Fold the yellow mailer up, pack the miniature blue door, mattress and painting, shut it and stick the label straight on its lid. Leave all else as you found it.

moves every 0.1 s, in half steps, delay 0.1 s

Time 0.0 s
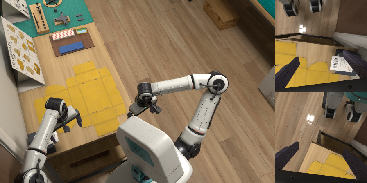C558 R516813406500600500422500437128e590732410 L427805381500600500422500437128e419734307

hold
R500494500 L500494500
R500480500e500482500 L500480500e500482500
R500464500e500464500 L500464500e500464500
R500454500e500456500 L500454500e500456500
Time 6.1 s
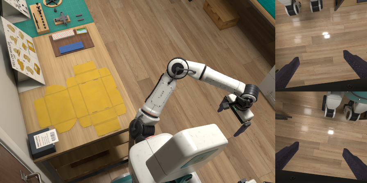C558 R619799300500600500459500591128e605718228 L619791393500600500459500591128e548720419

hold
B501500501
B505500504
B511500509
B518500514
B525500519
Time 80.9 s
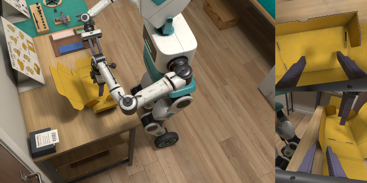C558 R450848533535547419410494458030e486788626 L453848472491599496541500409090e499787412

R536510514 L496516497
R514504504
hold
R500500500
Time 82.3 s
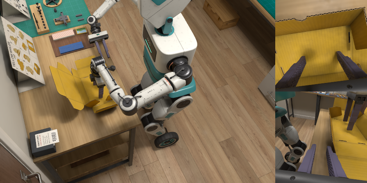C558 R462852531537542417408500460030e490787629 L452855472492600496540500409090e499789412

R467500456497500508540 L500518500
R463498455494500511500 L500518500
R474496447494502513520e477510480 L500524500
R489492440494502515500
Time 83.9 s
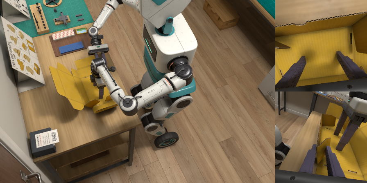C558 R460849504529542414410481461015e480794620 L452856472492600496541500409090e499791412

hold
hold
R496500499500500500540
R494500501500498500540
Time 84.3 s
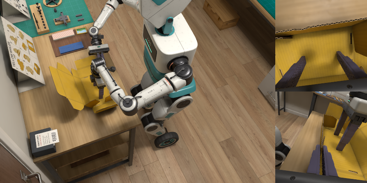C558 R461849504529541414410482461007e481794620 L452856472492600496541500409090e499791412

R493498503500498500540
R492494509500498500540 L500524500500502498500
R488488522500498498540
R479480543506498489540 L502524500500502500500
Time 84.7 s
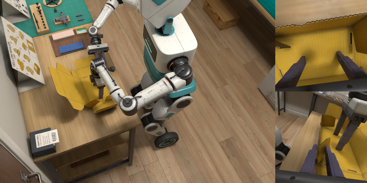C558 R460848505529541414410482461034e481794620 L452856472493600497541500409090e499791413

R468476560509500479530
R447482562507506481500
R430494558504510490513
R416502545503512496500e489496492
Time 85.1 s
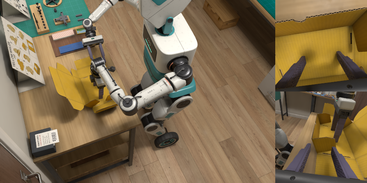C558 R450843518531542415407495463070e482790622 L452856472492600496541500409090e499791413

R408508532502514498466e481502483
R405512513500514498500e469514469
R405516497500514498481
R406518481502514498500e460532447
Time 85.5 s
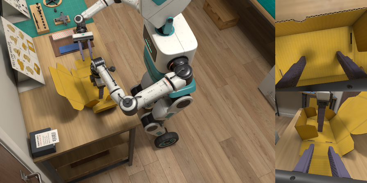C558 R433844524524542413404496472041e478791618 L452856472492600496541500409090e499791413

R406518469502514498500e462538437
R409520461501514496500e463536429
R411520459501516496500
R409520459502516498500
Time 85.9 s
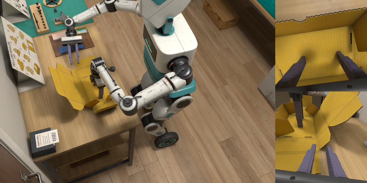C558 R410848517516542411402499482030e469799604 L452856472492600496541500409090e499791413

R416518456502514500500
R463518439
R517514430500504498520
R560510467501496494500
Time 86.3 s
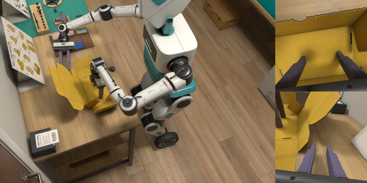C558 R399851505510542410401500489030e461802587 L452856472492600497541500409090e499791413

R580502509502486488540
R578496506503478482500
R562490482505474481540
R540490468505476481524
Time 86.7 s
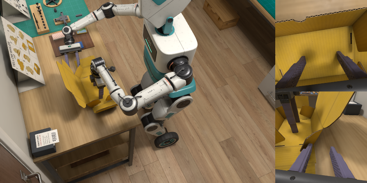C558 R415851504524542413403511478062e464803594 L452856472492600496541500409090e499791413

R522492467505480483510
R514496466505480485500
R512496461504482486500
R516496452504490488500
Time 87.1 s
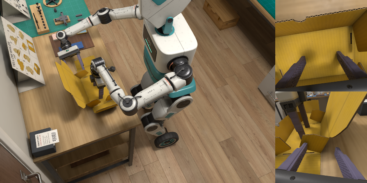C558 R420849496543541420410524464080e459802580 L452856472492600496541500409090e499791413

R517496446503498492460
R510500465503500496460
R500502488502500500460
R496502497500502500460
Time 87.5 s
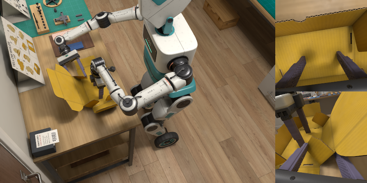C558 R423848488548541422412529461065e457801570 L452856472492600496541500409090e499791413

R500504500500500500460
R498504500500500500460
hold
hold
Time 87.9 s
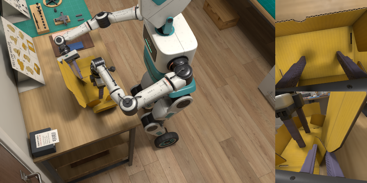C558 R423848487547541422412528461013e457801570 L452856472492600497541500409090e499791413

hold
hold
R496502499500502500540
R496502501500504500540
R495500503500504500540
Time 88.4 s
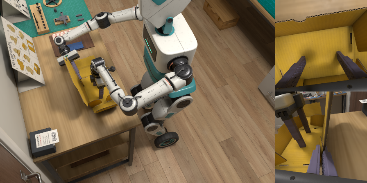C558 R424848488548540422413528460007e457801569 L452856472492600497541500409090e499791413

R491496509500502498540
R487492518500502502540
R479482541493502519529
R472476558486500534500
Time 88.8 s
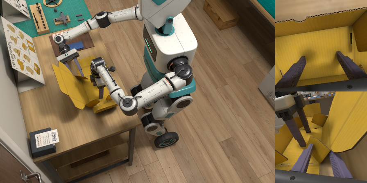C558 R422847490547541422412528461047e457801572 L452856472492600497541500409090e499791413

R481482542488500524500 L502524498
hold
hold
R496502497500500500500
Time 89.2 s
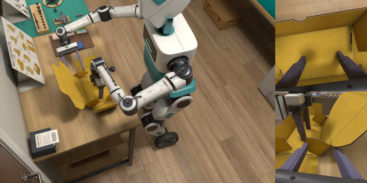C558 R419843498540542419409510460075e459800583 L452856472492600497540500409090e499791413

hold
R498502500
hold
hold
hold
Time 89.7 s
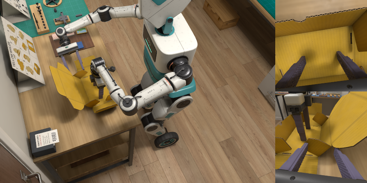C558 R419843498540542419409509460075e459800583 L452856472492600497540500409090e499791413

hold
R496504499
hold
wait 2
R506490535494500501500 L503474496
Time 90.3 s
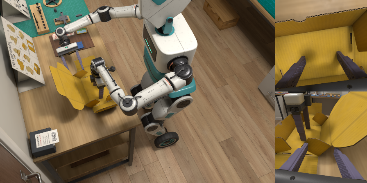C558 R419843498540542419409510460075e459800582 L452856472492600497540500409090e499791413

R517472568489500502506 L505424495504502501496
R539450561486500502500e534488591 L505386497517502509500e515452458
R560440530486500502540 L510384489530500513485
R567456488488498500540 L516400462540500515500
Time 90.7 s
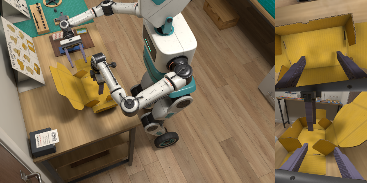C558 R425835509539536415408505460075e464799596 L453839471488599505539509409084e501785408

R564478456486498500540 L529418436544502515488
R558500432486500502500 L538434417546502516500
R548514427488500502500 L541448407546502516492
R528524452492500501500 L546470400546502516500
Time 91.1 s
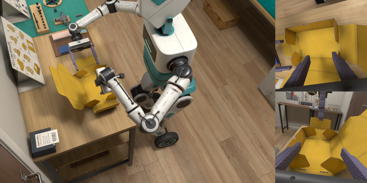C558 R438832498539528412409500460124e470801604 L460821456477590537535544417056e523785385

R508528485 L551490397548502516500
R500524502 L553502397548504516500
R500518500500500500479 L550512401546502516500
R500512500500498502500 L544536414546502516500
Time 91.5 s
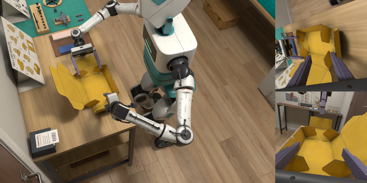C558 R440836494538526411408498460124e470805602 L471819434468567567526574438055e561787372

R502514502499498504460 L533562434542502515500
R504516503499500504500 L513588472529502511500e507524505
R505520505499500506460 L499598504515502505500e485540506
R503520505499500504461e501500504 L496566514
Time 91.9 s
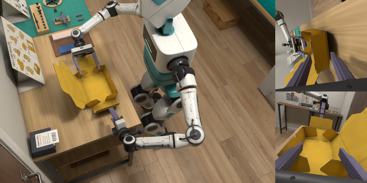C558 R441837494538525411409496459094e471806602 L477834423463543582518590461055e575787373

R502518502502500500466 L499524506500500500500
R500518502
R502516500
R502520500
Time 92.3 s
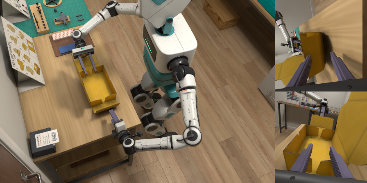C558 R441839494538525411409494459049e471806602 L477840424463542583517591462055e573791373

R500522502
hold
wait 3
L496502501
hold
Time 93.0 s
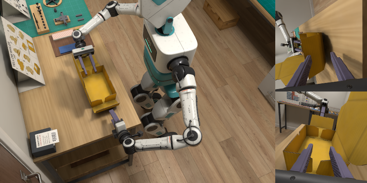C558 R442839494538525411409494459048e471807602 L477840424463542583517591462055e573791373

L496502499
hold
L498500500
L497500506
L487504532
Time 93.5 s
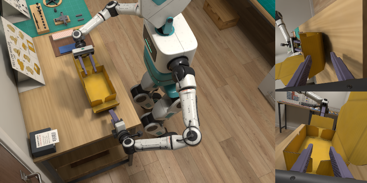C558 R442839494538525411409494459048e471807602 L476840424463542583517591462055e573791373

L474508561
L468506572
L468502572
L469496568
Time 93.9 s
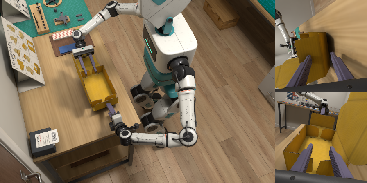C558 R442839494538525411409494459048e471807602 L471841437463542583517591462056e569795374

R500522502502502498496 L472488562
L473484554496498499500
R499524504504500499492 L476486549488496498500
L480494537472490496500
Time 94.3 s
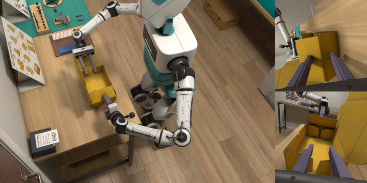C558 R442840494538525411409494459039e471807602 L465838450463544581518590459055e563799375

R498520502 L484500526457482493500e467456489
L488504514446480493500e453452492
L489508506442480495500e437470502
L487512504440480496494e412488516
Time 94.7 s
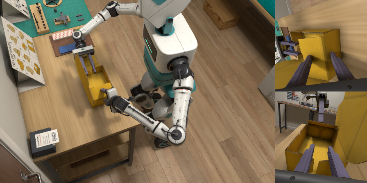C558 R442840494538525411409494459039e471807602 L462838456456570556528570434056e555792374

R497520504 L486516502433480499500
L486520498431482503483
L493524495435486502500
L499530494445492501471
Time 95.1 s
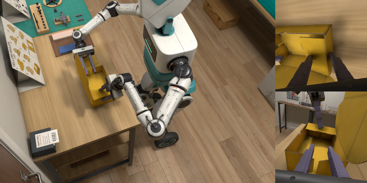C558 R442840494538525411409494459039e471807602 L460841456450586509538531413043e531790381

L501536494459496502500
L504540490472498499487
L508542485478500498500
L511548484484500497491
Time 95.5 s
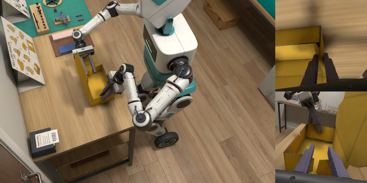C558 R441840494538525411409494459039e471807602 L461844454447583483540507409016e515791392

L511550482488498500500e499514506
L511544483490498500495e501514504
hold
hold
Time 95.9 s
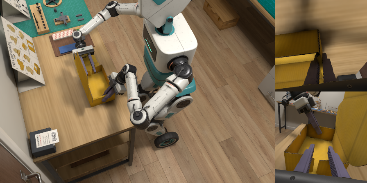C558 R441840494538525411409494459039e471807602 L461848453443579476540501409009e513793395

hold
R506498503502500498473 L508520491
R511478506502500498461 L507514495
R528462513 L507512495501498494497
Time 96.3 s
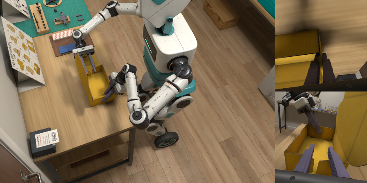C558 R442840495538526411409495459040e471806603 L461848453443579476540501408008e513793396

R542460519501500506500 L505510495501498494497
R542466505505494533500 L505510495501498494497
R532470487509486560500 L505510497501498496497
R523478471511480573500 L505510497501498496497
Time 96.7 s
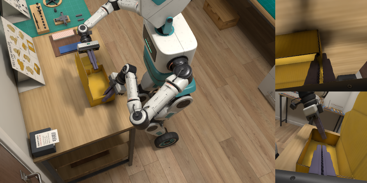C558 R451831496535535413412480456000e475801611 L461848453443579476540501408008e513793395

R518488462511474573500 L505510497501498494497
R515496456513470571500 L505510497501498494497
R512500453515468569500e456470456 L505510497501500496497
R512500453518464566500 L505510497501500496497
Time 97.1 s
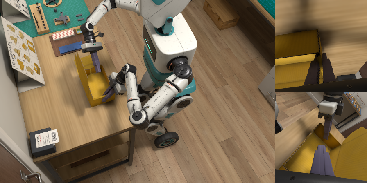C558 R455829488525560424445444438000e470795608 L461848453443579476540501408008e513793396

R510500453520460564500
R505502454522458562500 L505510497501498494497
R501500454523454558500 L505510497501498494497
R497500453526452553500 L505510497501498496497
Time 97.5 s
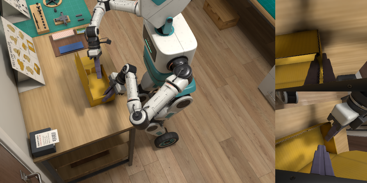C558 R456829477513580441498441419000e459788593 L461848453443579476540501408008e513793395

R495502453527454547500
R495500453517470531500
R495500453508488511500
R495502453502498502500
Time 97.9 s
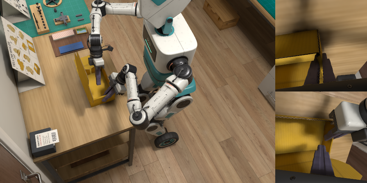C558 R455829467502590457537459416000e452780572 L461848453443579476540501409008e513793396

R495500453e498494459
R495500453e499488455
R497500453e501494456
R497506453
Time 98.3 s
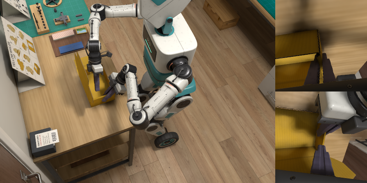C558 R454829457502590457537460416000e452778560 L461848453443579476540501409008e513793396

R497512457
R497526471
R498536486
R499526496
